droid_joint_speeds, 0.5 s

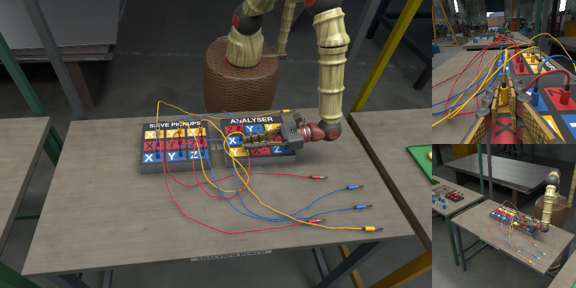R joints -22 33 39 84 -66 89 -21, 539 -64 92, 0 -99 -17, -100 0 0, 13. Torso joints 184. Base. Camera 1162 -269 809, -66 10 -75, 11 99 3

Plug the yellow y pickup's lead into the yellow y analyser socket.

[0.00, 0.04, 0.01, -0.03, 0.00, -0.02, 0.03, 1.00, 0.000, 0.000, 0.000, 0.000]
